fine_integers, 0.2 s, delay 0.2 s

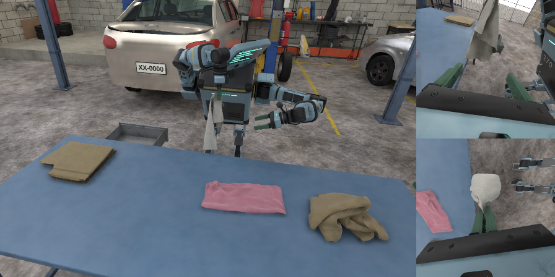R 516 13 1115, 0 1 -100, -98 -19 0, 3. L 501 219 987, 1 -94 -34, -100 -1 0, 98. Base. Camera 1710 193 1588, -84 -16 -51, -20 98 2
51629,1334,111466,-24207,19978,91,310,50073,21929,98658,14651,-14524,10289,9846,0,0,0

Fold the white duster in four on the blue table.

51245,1408,111462,-26534,16780,91,528,49001,21168,98429,14908,-14115,10605,8961,-1,0,0
